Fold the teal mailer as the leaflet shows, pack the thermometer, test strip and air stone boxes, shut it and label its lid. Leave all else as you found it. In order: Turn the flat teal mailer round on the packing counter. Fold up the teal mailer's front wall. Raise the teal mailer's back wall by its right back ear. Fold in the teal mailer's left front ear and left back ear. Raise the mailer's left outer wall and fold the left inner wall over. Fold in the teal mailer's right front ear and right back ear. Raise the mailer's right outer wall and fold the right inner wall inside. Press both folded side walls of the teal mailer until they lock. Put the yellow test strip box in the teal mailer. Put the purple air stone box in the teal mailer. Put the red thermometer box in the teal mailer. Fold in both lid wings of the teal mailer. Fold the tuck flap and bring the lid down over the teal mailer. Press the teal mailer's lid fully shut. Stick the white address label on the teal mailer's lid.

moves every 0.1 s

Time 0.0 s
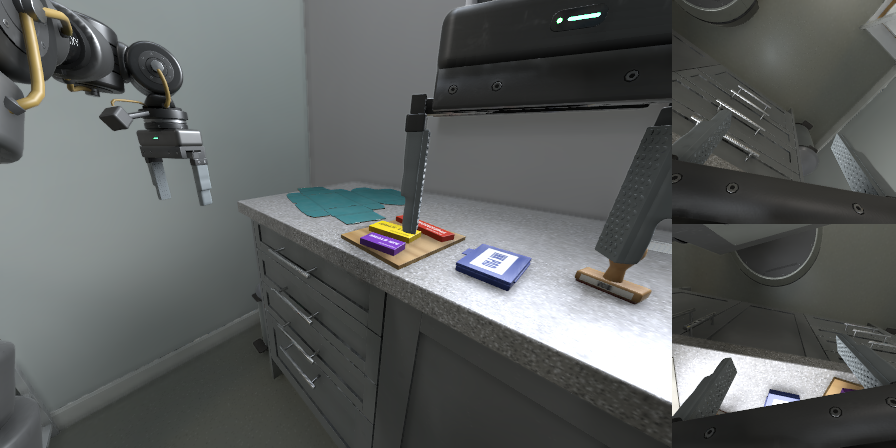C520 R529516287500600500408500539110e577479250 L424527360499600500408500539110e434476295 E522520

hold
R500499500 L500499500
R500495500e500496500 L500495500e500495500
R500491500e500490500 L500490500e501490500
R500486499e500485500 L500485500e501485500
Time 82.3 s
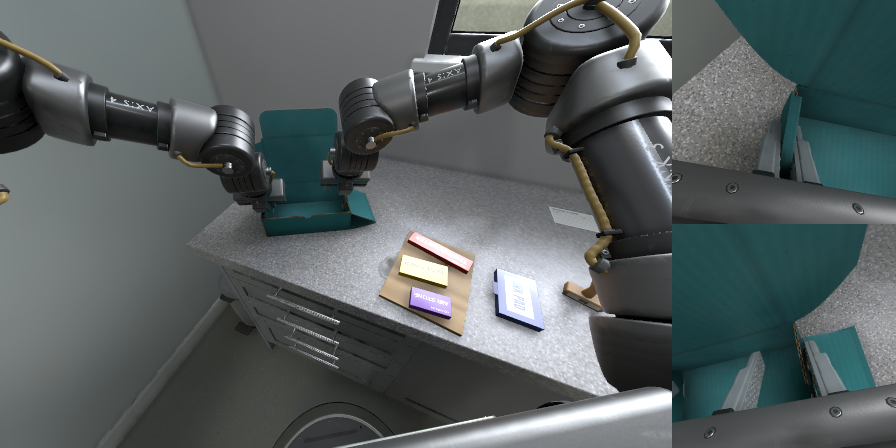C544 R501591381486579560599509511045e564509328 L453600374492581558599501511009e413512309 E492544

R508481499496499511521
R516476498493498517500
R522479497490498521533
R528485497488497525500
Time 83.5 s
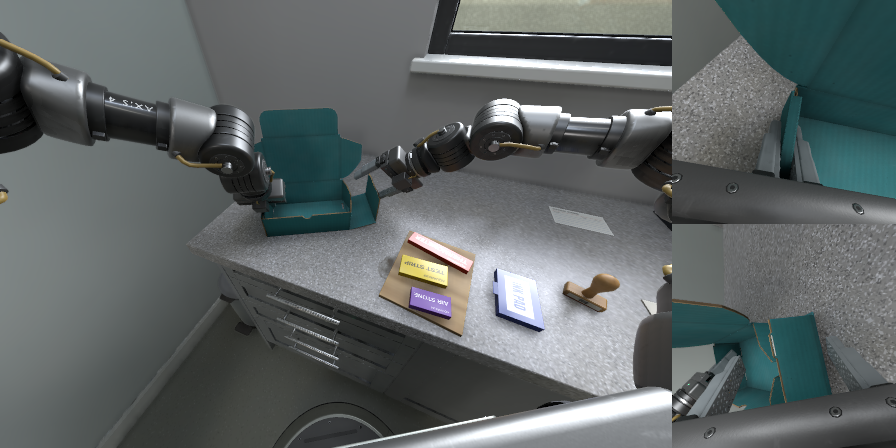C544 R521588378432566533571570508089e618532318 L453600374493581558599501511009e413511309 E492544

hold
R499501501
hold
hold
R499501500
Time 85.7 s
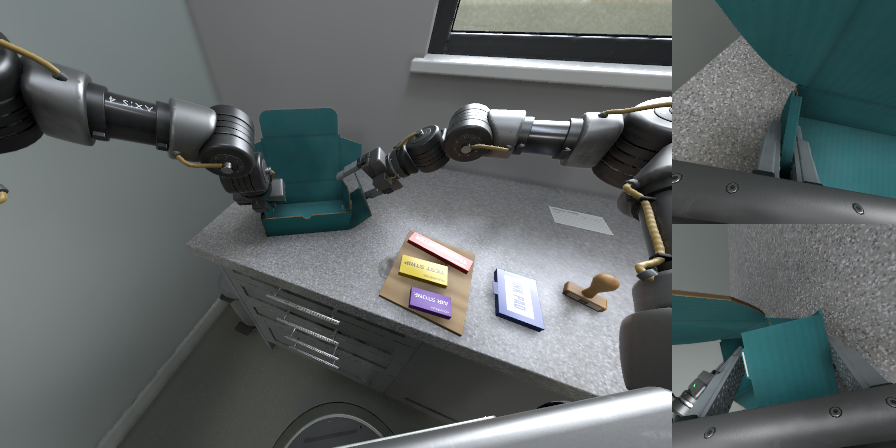C544 R508589379429564530568573508089e610534325 L453600374492581558599501511009e413511309 E492544

R490493502507507498500
hold
hold
hold
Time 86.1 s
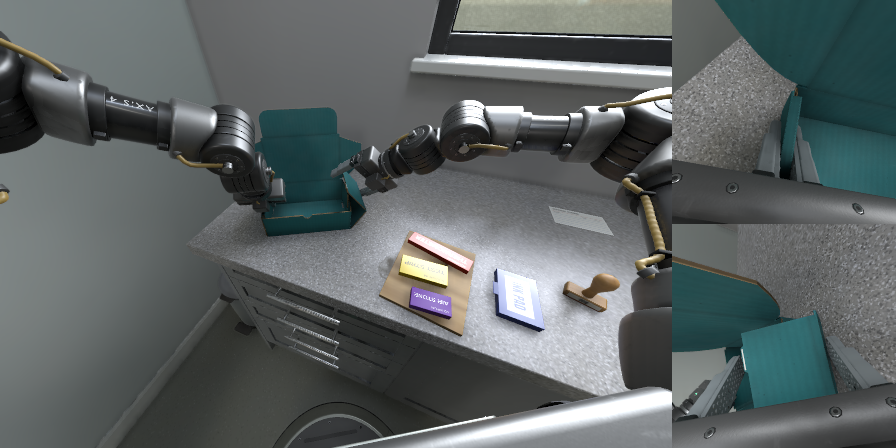C544 R506587379432563538570571508089e608532325 L453600374492581558599501512009e413511309 E492544

R495499502503502500500e496495501
R491497504506505499492
R489497503507506499500
R489498503507506499485 L500505500
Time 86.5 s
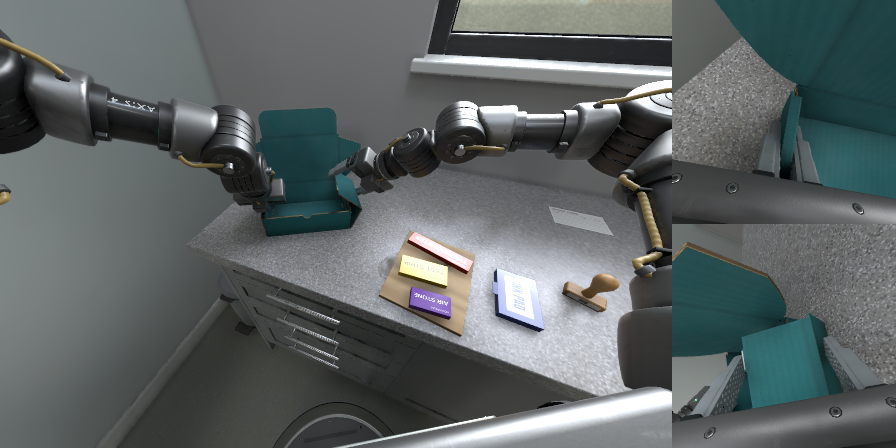C544 R504587380435562545572569509084e606530326 L453600375491581558599501513009e414512309 E492544

R490500503507506499500
R488499503507505500490
R490501501505503498490
R492503501504501494490
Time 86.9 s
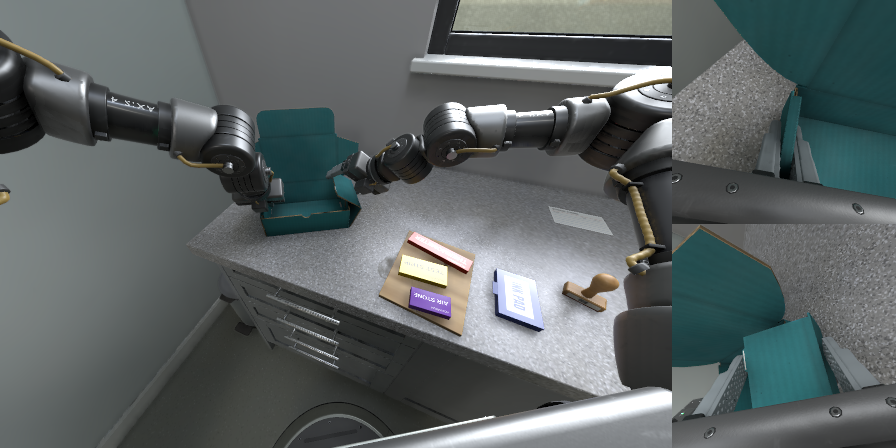C544 R503588381444562554578563509080e601527328 L452600375490581558599502514009e413512309 E492544

R492505500503499490500
R491505500503499487490
R492506500503499485490
R493506501503499484490
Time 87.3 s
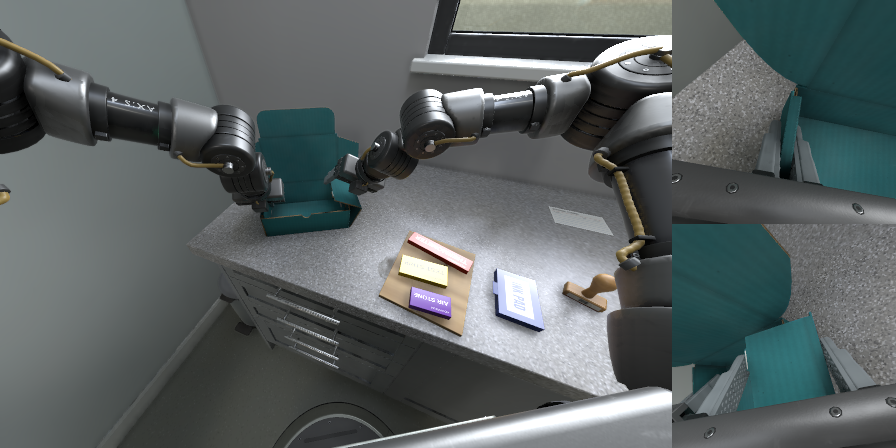C544 R502590380459571557589544510077e589520329 L452600375491581558599502514009e413512309 E492544

R496506501503499483490
R498506502503499482490e460482499
R500506502503499482500e459483498 L504505500
R500505502502499482500
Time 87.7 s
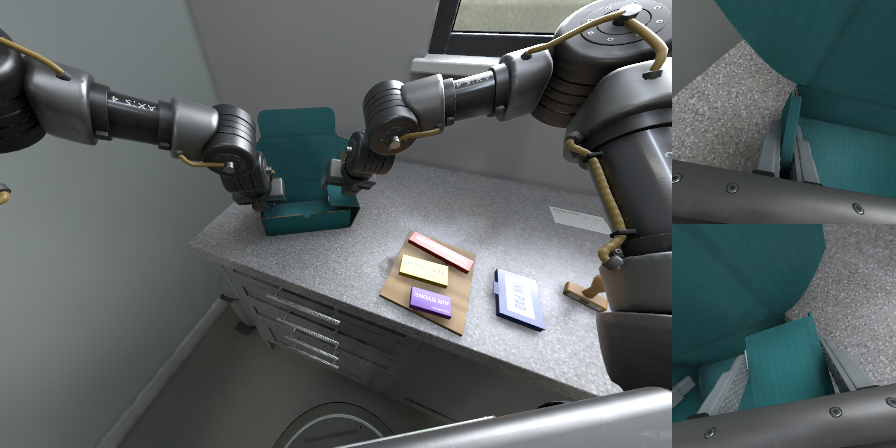C544 R501591380477577559597520511076e573512329 L453600375491581558599502514009e414511309 E492544

R501503502501499487500
hold
hold
R500500502500499500490
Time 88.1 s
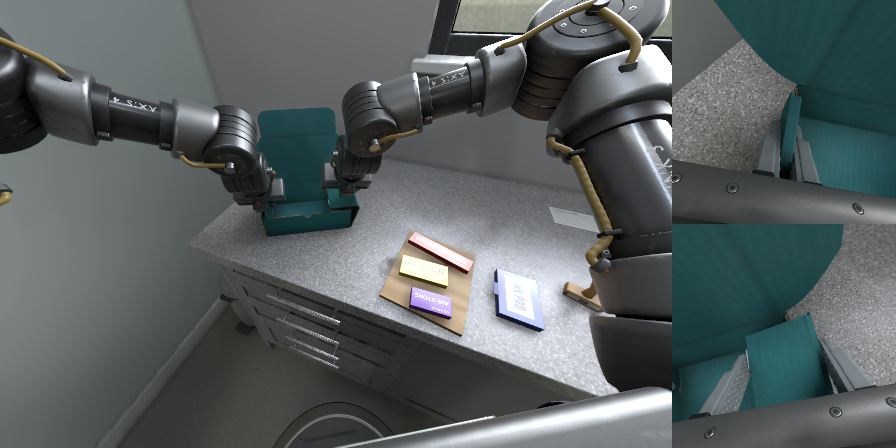C544 R502592380485579560599509512074e566511329 L453600375491581558599501514009e414512309 E492544

R499500502501499500490
R499500502501499500490
R499500502500499500490
R499499501500499500490
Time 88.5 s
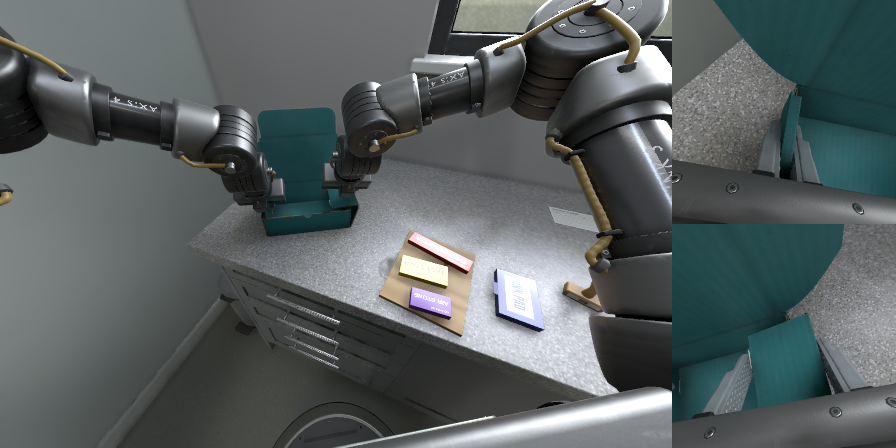C544 R502592380485578560599509512069e565511329 L453600375490581558599502514009e414512309 E492544

R499499501500499500490
R499500501500499500490
hold
R500500502
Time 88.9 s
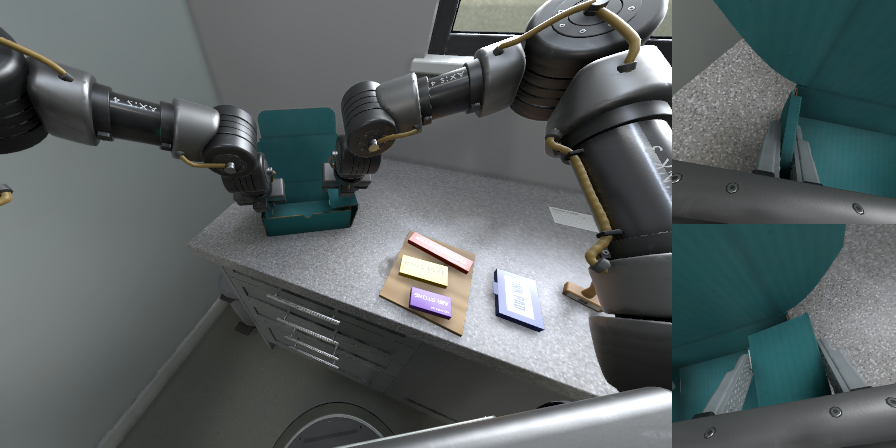C544 R501592380485579560599509512069e565511329 L453600375491581557599502514009e414512309 E492544

hold
R499499501500499500517
R494499501
R490498500500499501522
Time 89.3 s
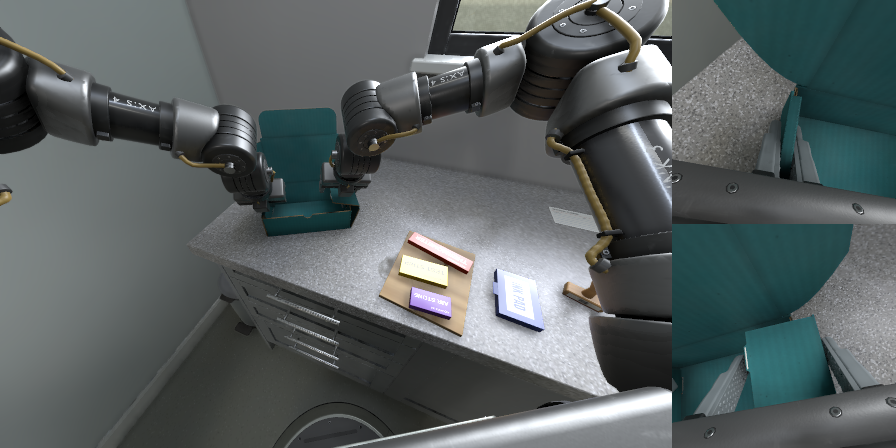C544 R501592380485578560599509512086e565510329 L453600375491581558599502513009e414512309 E492544

R488496499499500506500
R489494498499500513500
R493493499498500518500
R496493500497499520500
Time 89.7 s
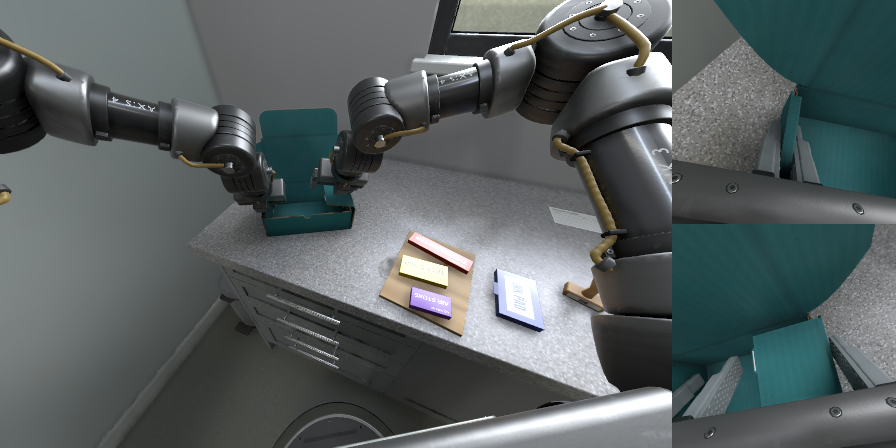C544 R497590380476577559597520512095e571512330 L453600375492581558599501512009e414512309 E492544

R499493501497499520500
R502493501497500520500
R504492501497500521500e544520497
R505492501498500521500
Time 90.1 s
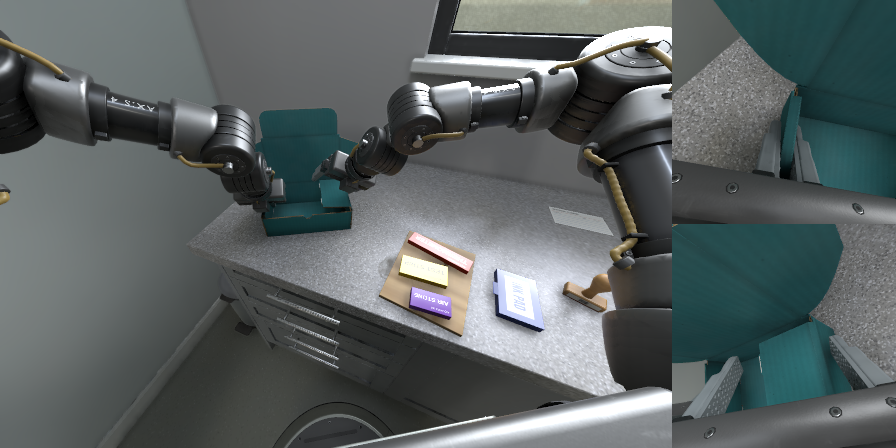C544 R497587380456570556588546511095e588520330 L453600374492581558599501512009e413512309 E492544

R505492501498500520500
R505493502498500520497
R506495502498499518500
R506497502498499516500
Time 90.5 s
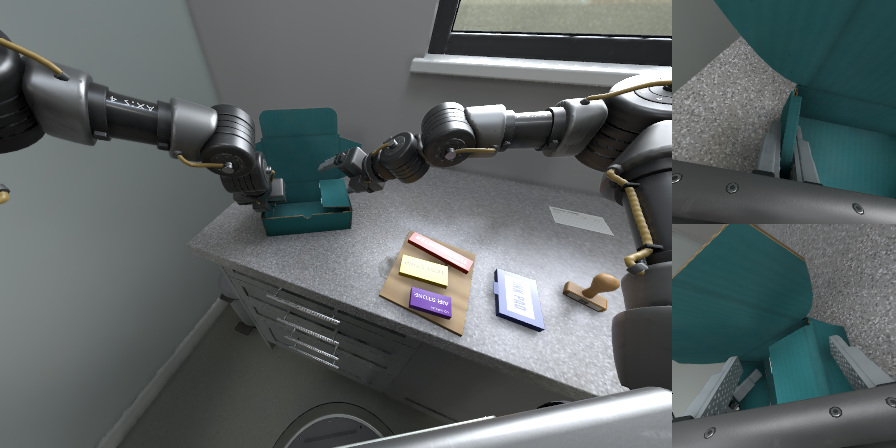C544 R500584380437555554570571509093e603530327 L453600374492581558599501512009e413511309 E492544

R504499501499500510500
R501500500499500504500
R498501500
hold
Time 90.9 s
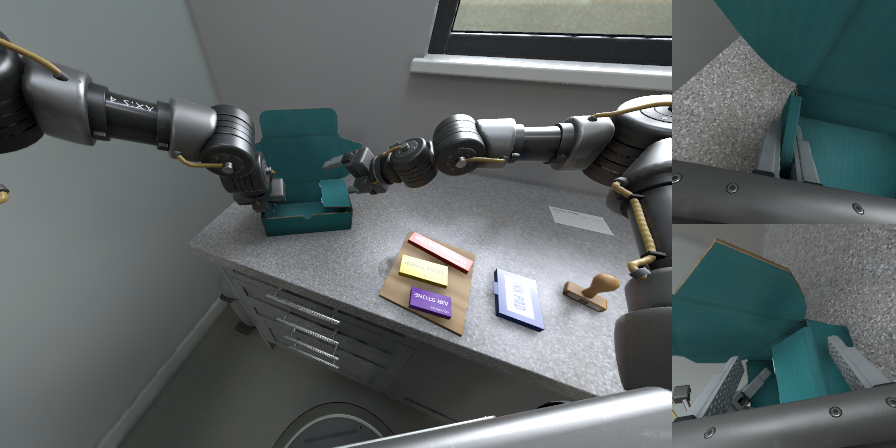C544 R501583380432551554564577508092e607535326 L453600374492581558599501511009e413511309 E492544

hold
hold
hold
R505507501500500499464
R510513501501500498500
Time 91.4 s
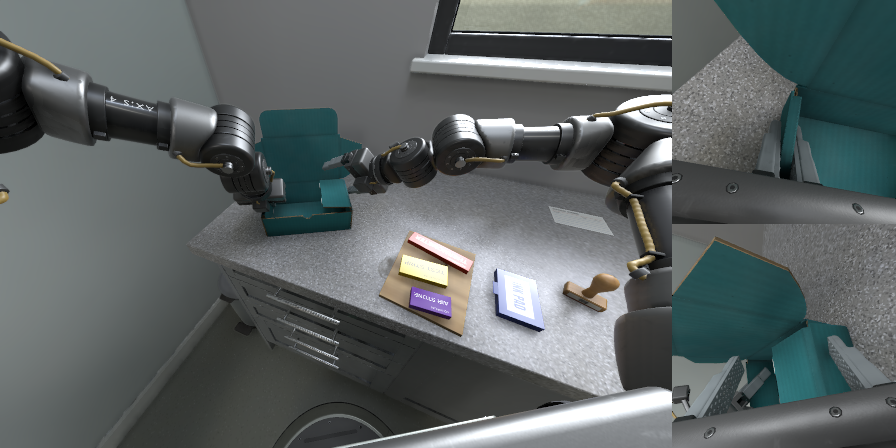C544 R501583380432551554564577508092e607535326 L453600374492581558599501511009e413511309 E492544

R509513501501500496500
R503506501501500494500
R497502501501500490476
R496502501501500486487
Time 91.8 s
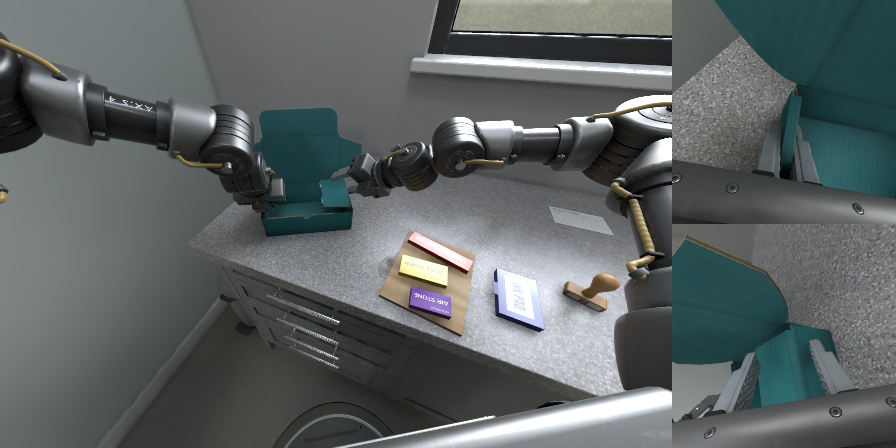C544 R503587380437556554570571509053e606534327 L453600374492581558599501511009e413511309 E492544

R497504500502500483500e470471506
R497504500502500481497
R497505500502501480500
R497505501502501480497
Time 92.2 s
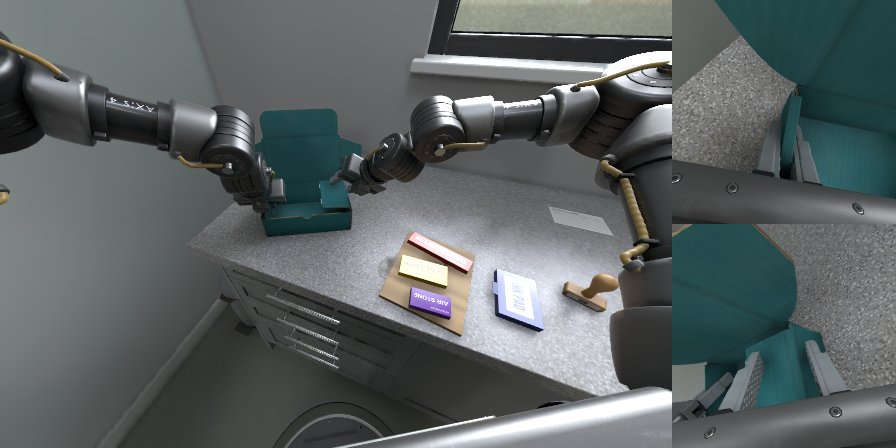C544 R502589380453568556585551511047e593523329 L453601374492581558599501511009e413512309 E492544

R498506501503500480500
R498505500503500480500
R498506500502500480500
R498505500502500480500
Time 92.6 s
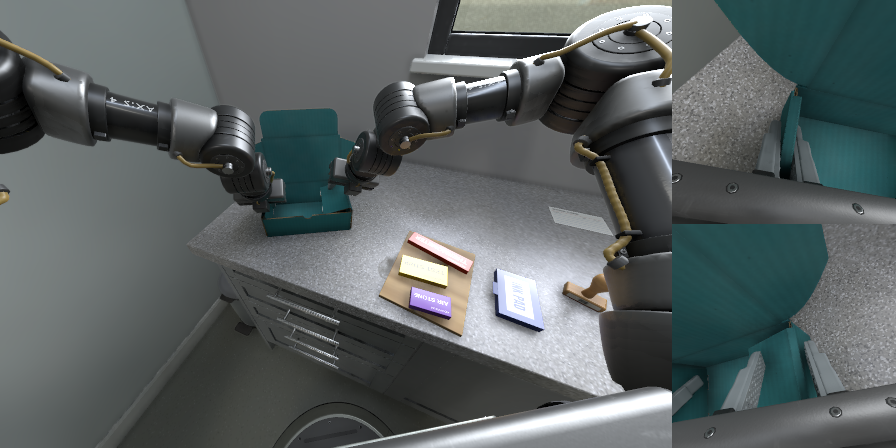C544 R502591380473576559596525512044e577514330 L453600374492581558599501511009e413512309 E492544

R498505501502500480500e451484496
R498505501502500481500
R499503501502500487500
L499505501
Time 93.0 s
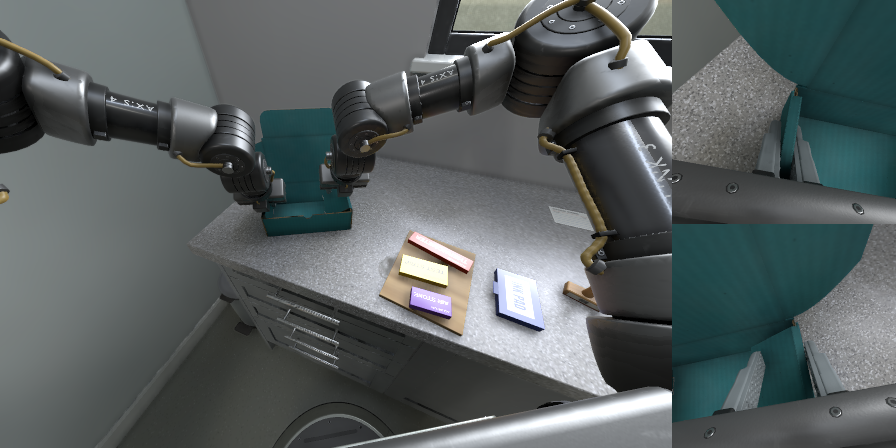C544 R501592380490579561599503513044e561509328 L454600374492581558599501511009e413511309 E492544

hold
hold
hold
hold
hold
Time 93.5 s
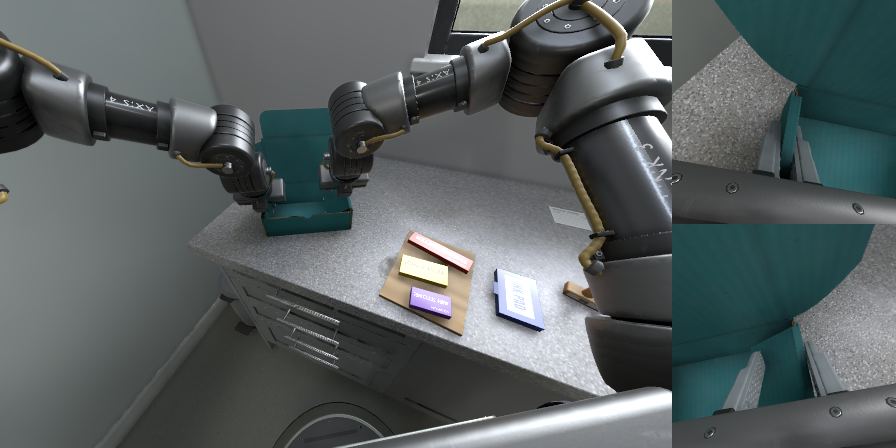C544 R501592380492579561599501513044e560509328 L453600374492581558599501511009e413511309 E492544

hold
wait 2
R501501501500500494497
R502503501500501489500
R502509501500501487500
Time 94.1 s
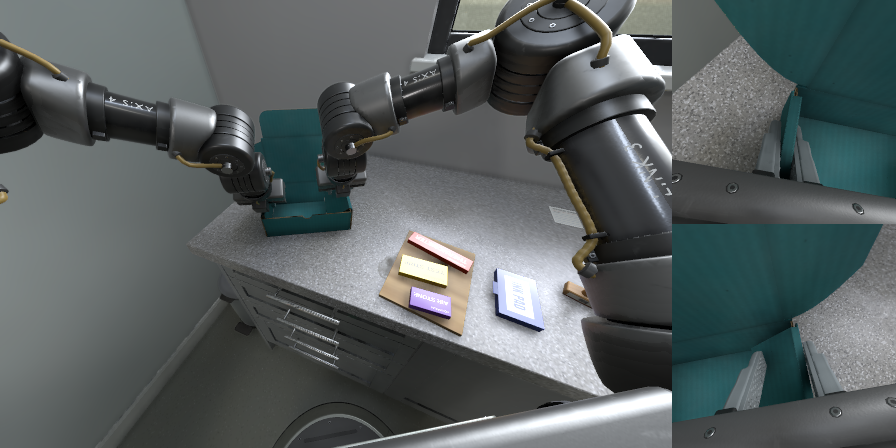C544 R502592380498579561599493512042e556509328 L453600374492581558599501511009e413511309 E492544

R503514501499500489491
R506516501498500493500
R506516501498500497491
R506511502
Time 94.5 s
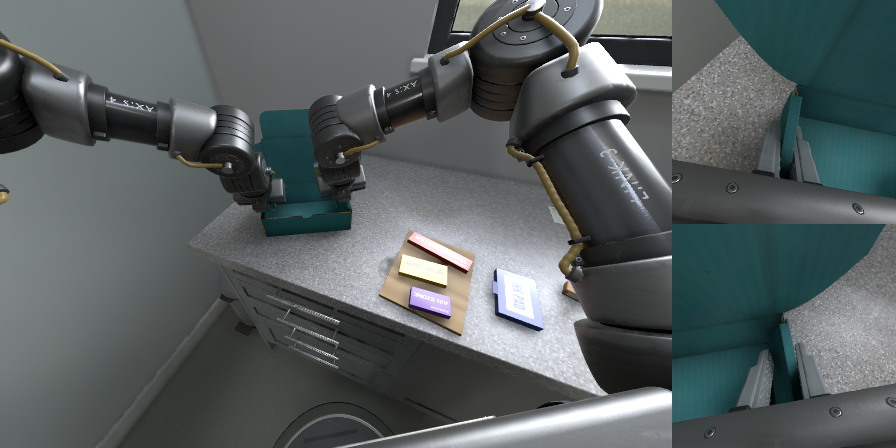C544 R505597381506579560598483512025e551511328 L453600375492581558599501511009e413512309 E492544

R503509502499500500491
hold
R502507502499500501491
R501507502499500503500
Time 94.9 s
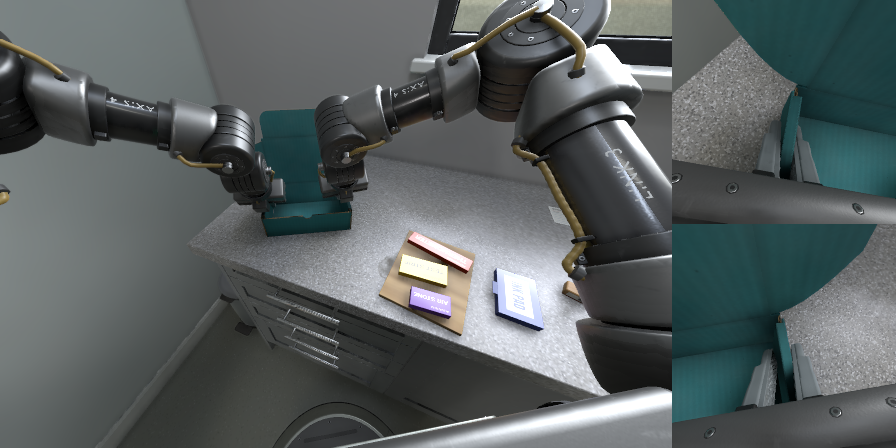C544 R505597381504580560598486512016e553511329 L453600375492581558599501511009e413512309 E492544

R500506501499500505492
R500506501498500507500
R499506501498500508495
R498505501498500509500
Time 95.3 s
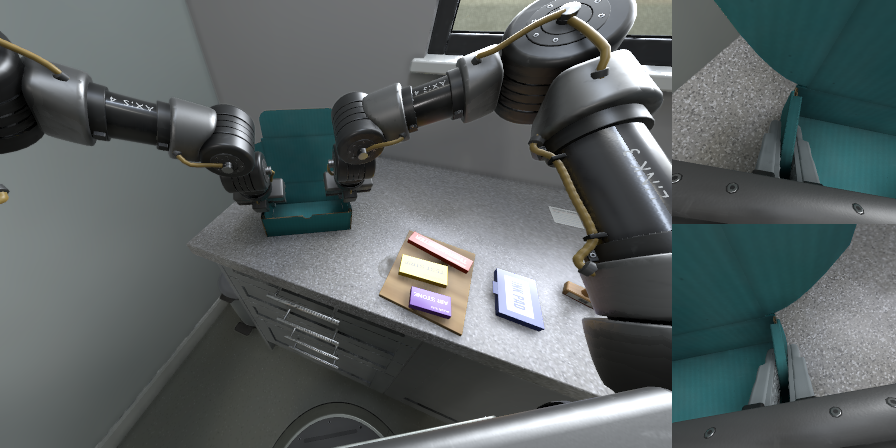C544 R506597381495580559599497513009e560512330 L453600374492581558599501511009e413512309 E492544

R498505501498500508496
hold
R499504501499500502496
hold
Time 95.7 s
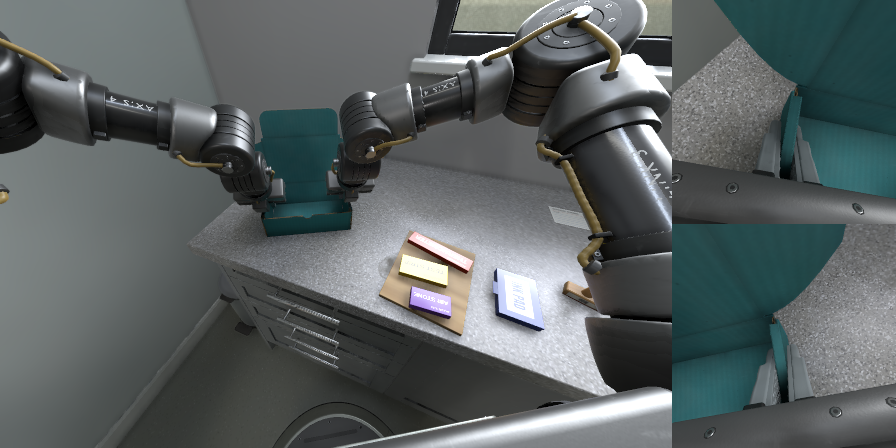C544 R506597381492580559599501512008e564513330 L453600374492581557599501511009e413512309 E492544

hold
R500506502500500495507
R502508502500500488500
R503511502501500483500e461498497
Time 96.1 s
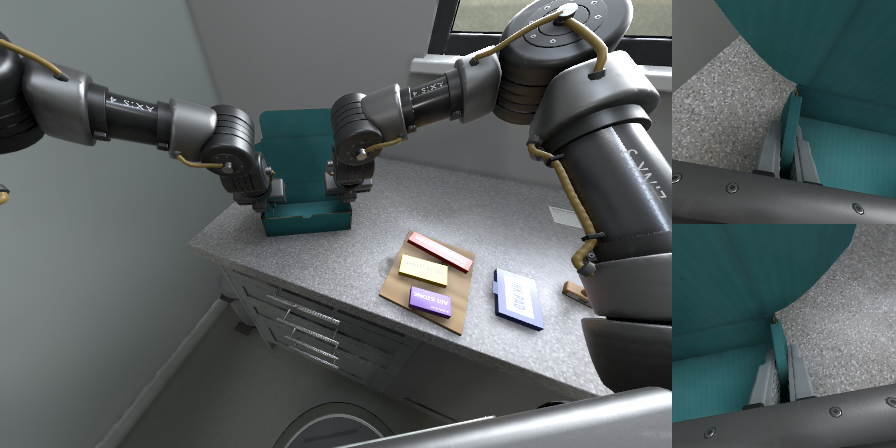C544 R506597381498580560599493512010e560512330 L453600375492581557599501511009e413512309 E492544

R504514502501500481507
R505518502501500484507
R506523502500501488507
R507527502500501492507
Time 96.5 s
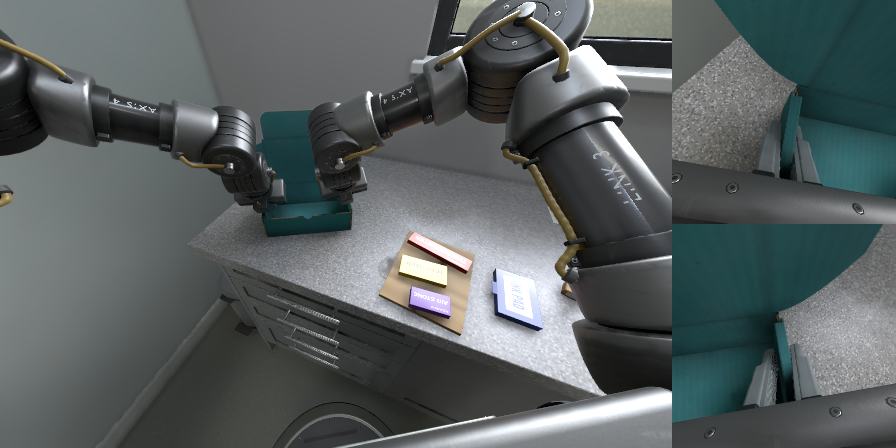C544 R506598382510578562597478512017e550511329 L454601375492582557599501511009e414512310 E492544

R507530502499501495507
R507530502497501497507
R506526502496501497510
R503517503497500503500
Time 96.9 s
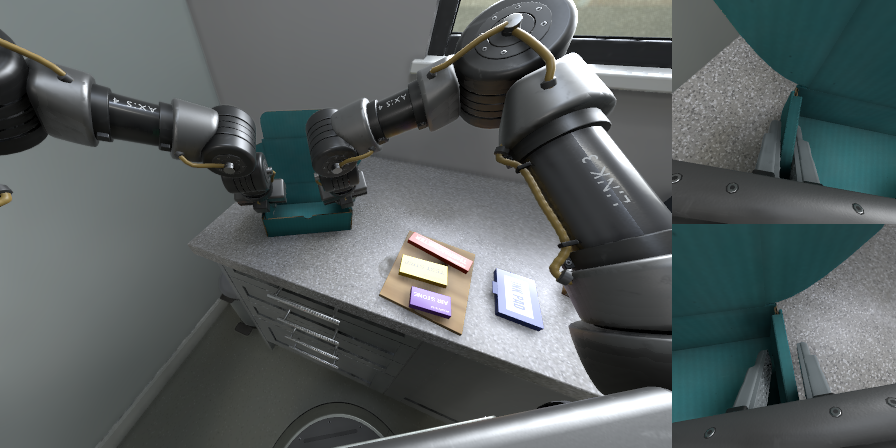C544 R507601380512580559596477512029e549513330 L454601375492582557599501511009e414512310 E492544

R498505504500500511497
R497501505502500517500
R498499505502500518500
R500500504502499513497
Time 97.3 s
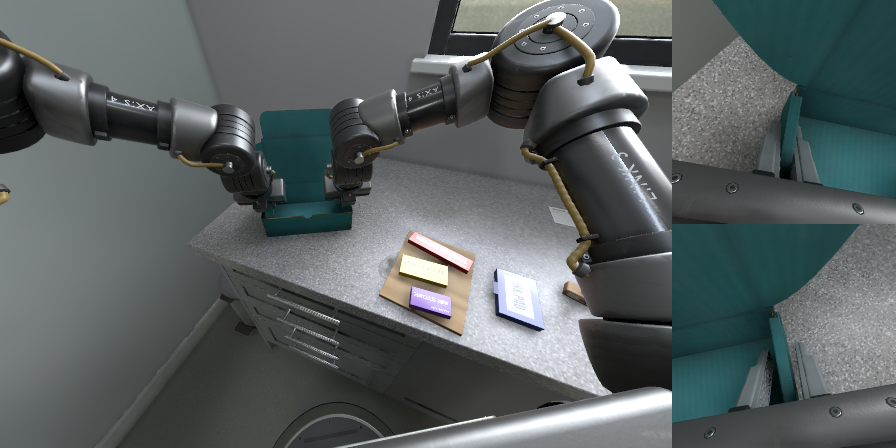C544 R506600380496582557599497511023e559514331 L454600374492582557599501511009e413512309 E492544

hold
R500503502502499502497
hold
R500502502501499501497
